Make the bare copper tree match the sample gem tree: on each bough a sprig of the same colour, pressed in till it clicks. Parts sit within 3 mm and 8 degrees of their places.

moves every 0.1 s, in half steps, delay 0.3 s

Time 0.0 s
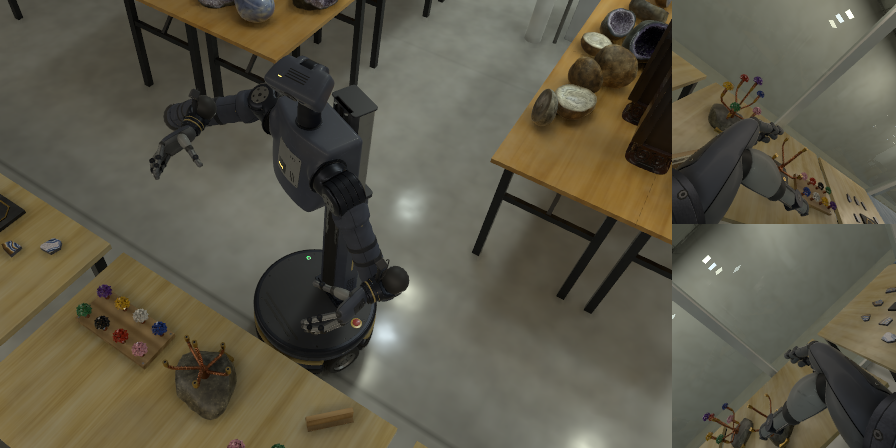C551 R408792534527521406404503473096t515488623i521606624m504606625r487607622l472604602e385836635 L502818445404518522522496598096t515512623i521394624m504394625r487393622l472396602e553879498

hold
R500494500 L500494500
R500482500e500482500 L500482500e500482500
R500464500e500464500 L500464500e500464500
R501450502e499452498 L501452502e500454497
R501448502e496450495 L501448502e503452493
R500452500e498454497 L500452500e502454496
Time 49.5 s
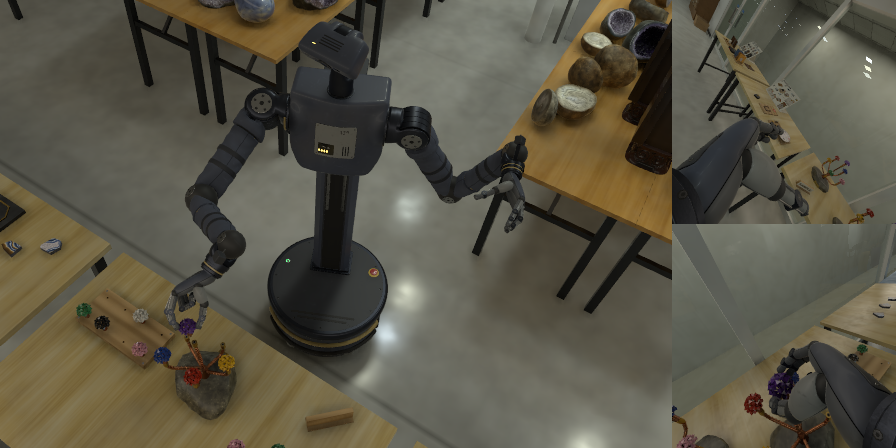C551 R427822430502563422400498495036t515521624i524572625m506572625r490543556l478542551e420826535 L625801511421518441440496580096t515512623i521394624m504394625r487393622l472396602e617862585

R498512501
R500514500
R500508500
hold
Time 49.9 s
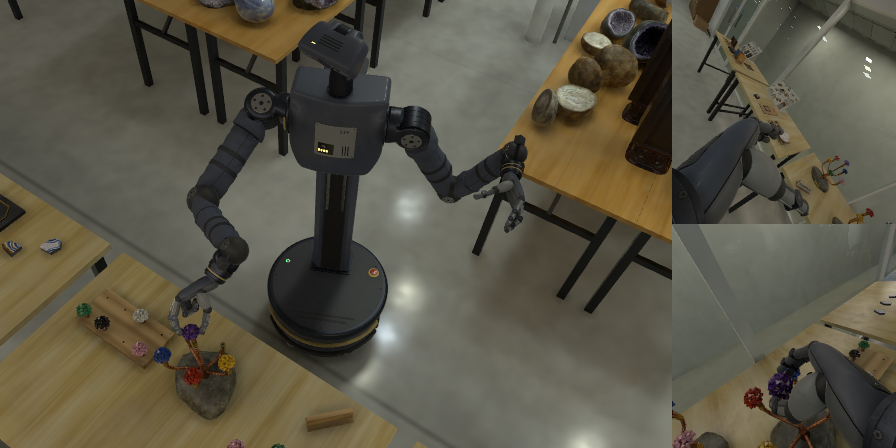C551 R428827429502563422400498495036t515521624i524572625m506572625r490543556l478542551e421828536 L625801511421518441440496580096t515512623i521394624m504394625r487393622l472396602e617862585

hold
R498510501t500518496i499491498m500490497
R500518500t501528492i498486496m500486495r500500501
R500524500t502532490i498484496m500484494
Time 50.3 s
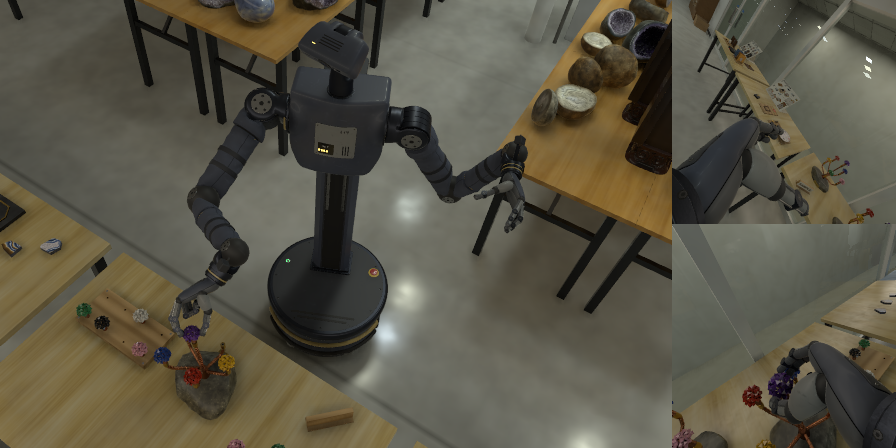C551 R428828429502563422400498495036t515521624i524572625m506572625r490543556l478542551e421829536 L625801511421518441440496580096t515512623i521394624m504394625r487393622l472396602e617862585

R500526500t502533490i498484496m500483495
R500532500m499483495r500501499
R499538498
Rt499531489i497483495m499483494
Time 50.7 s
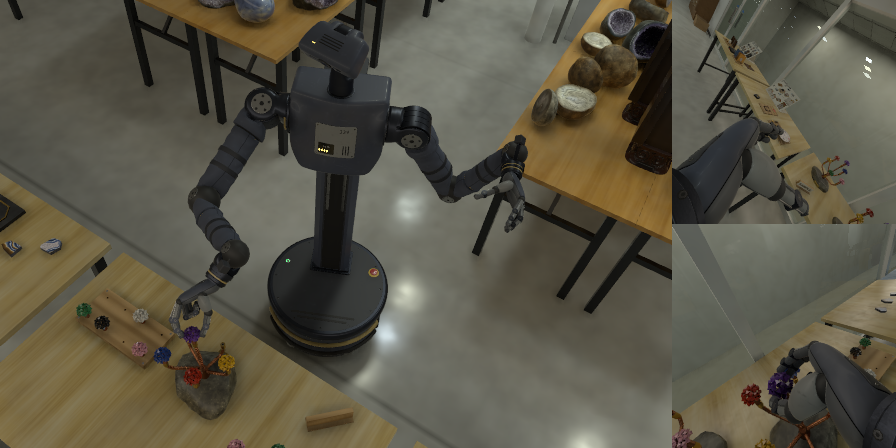C551 R428830429502562421400498496035t517522624i525571625m507572625r490543557l478542551e421830537 L625801511421518441440496580096t515512623i521394624m504394625r487393622l472396602e617862585

Rt501532489i497484496
hold
hold
R499518496
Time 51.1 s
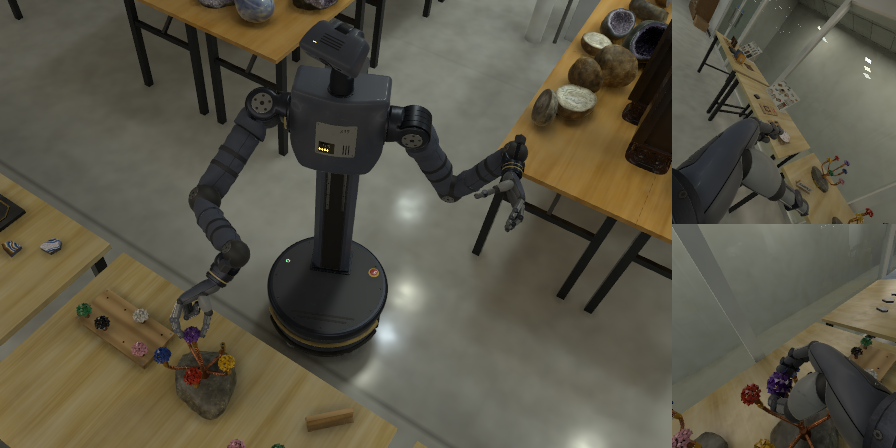C551 R428831429502561421400497495035t519522624i526572625m507572625r490543556l478542551e421831537 L625801512421518441440496580096t515512623i521394624m504394625r487393622l472396602e617862585

R499504496t499530490i496484496m498484494
R499496496
R499488498t501529490i497485496
hold
R498490501
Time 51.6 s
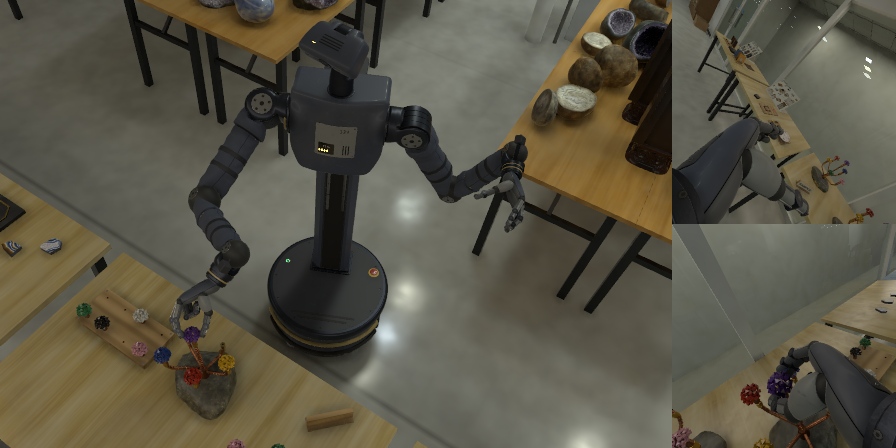C551 R428830429502563422400497495035t516522624i525571625m506572625r490543556l478542551e421830537 L625801511421518441440496580096t515512623i521394624m504394625r487393622l472396602e617862585

Rt504529491i498487497m500485495
hold
R500492503t504523494i499491498m500489496
R500496503t501508499i500497499m500496499
R500498503t500499500i500501500m500501500
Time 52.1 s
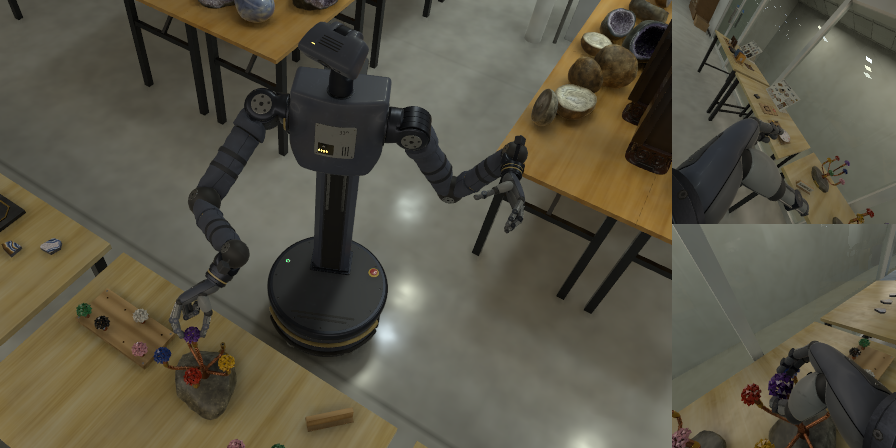C551 R428830429502563422400498496035t515521624i524570625m505572625r490543556l478542551e421830536 L625801511421518441440496580096t515512623i521394624m504394625r487393622l472396602e617862585

R500500503500500500500t500498500i500503500m500502500
R500498503t501498500i500504500m500503500
R501486502t501497500i500505500m500504500e495488496
R496474505t501492500i500508500m501508500r500498503l500499504
R480472526t500494500m501506500r500499503l500499503
R457478549r500498506l501498506
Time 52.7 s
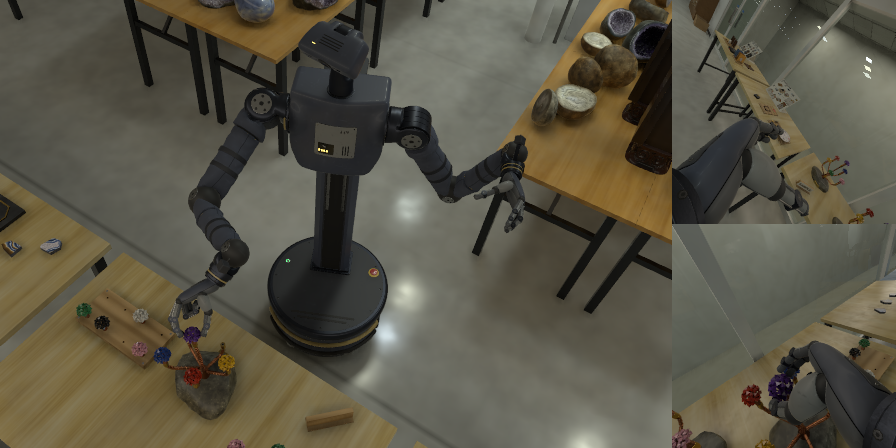C551 R428828429502563422400498496042t515518625i524574625m505575625r490543556l478542551e421829536 L625801511421518441440496580096t515512623i521394624m504394625r487393622l472396602e617862585

R434498559500502500500r500499503l500500503
R420518560i499501500r500500502l500500503e438512563
R415532553502504499500t500501500r500500502l500500502e440510569
R416538548502504499500e447508569
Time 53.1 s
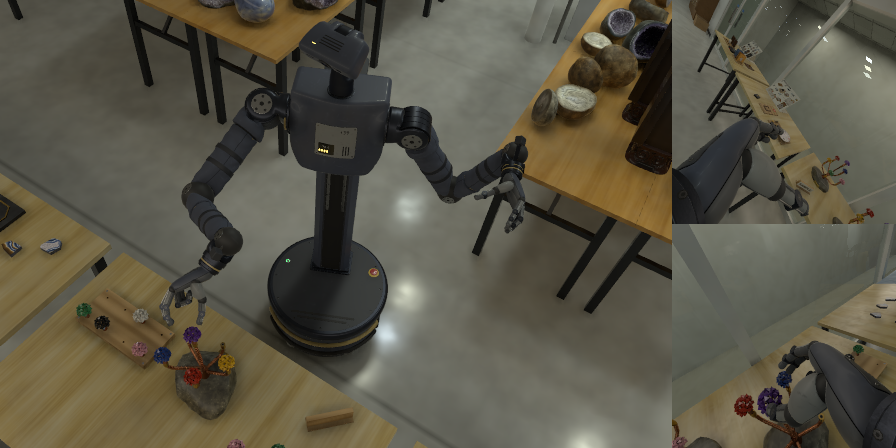C551 R419824437501563422400498496054t515512625i524580625m506581625r490541561l478540556e413829542 L625801511421518441440496580096t515512623i521394624m504394625r487393622l472396602e617862585

R418542544500506500500r500500502e454508568
R416546545500506500500r500500502l501500501e459506567
R416548545499506498500r500500502e463502567
R416548542499508498500e468498563
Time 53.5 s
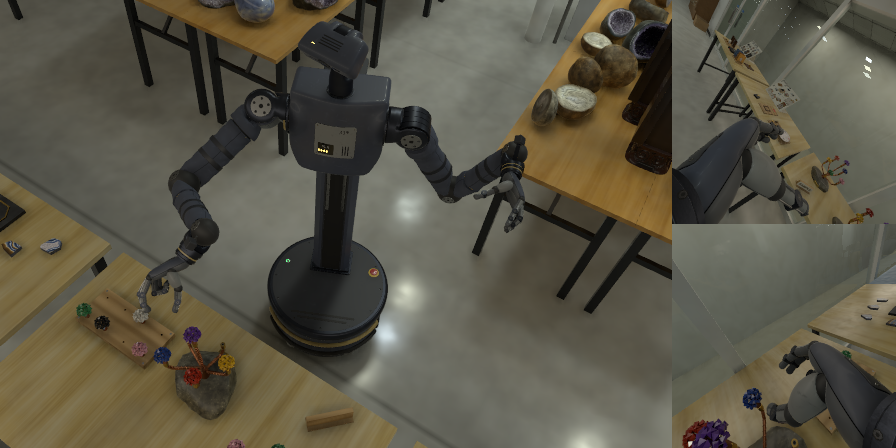C551 R401832448499563422400498499054t515512625i523581625m506581625r490541563l478540558e402831557 L625801511421518441440496580096t515512623i521394624m504394625r487393622l472396602e617862585

R417550539500508500500r500499501l500499501
R418552538502506499500r500499501
R418554538502506499500
R418554538500508500500
